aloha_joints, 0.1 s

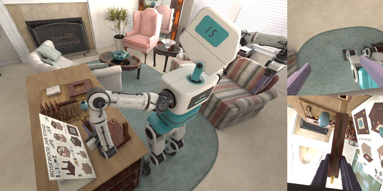R joints 34 119 -108 117 71 -101 -11, -191 -588 1001, -98 -17 -13, 18 -98 -12, 25. L joints 8 137 23 104 -35 102 -153, 298 324 1267, 0 0 -100, 0 -100 0, 128. Torso joints 389. Base. Camera 398 -613 1716, -59 46 -67, 57 82 6
[0.143, 2.391, 0.409, 1.817, -0.613, 1.782, -2.666, 1.00, 0.601, 2.079, -1.885, 2.046, 1.245, -1.757, -0.187, 0.20, 0.389, 0.000, 0.000, 0.000]

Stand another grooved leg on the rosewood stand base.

[0.143, 2.391, 0.408, 1.817, -0.614, 1.782, -2.666, 1.00, 0.586, 1.950, -2.005, 1.994, 1.263, -1.739, 0.013, 0.00, 0.389, 0.000, 0.000, 0.000]
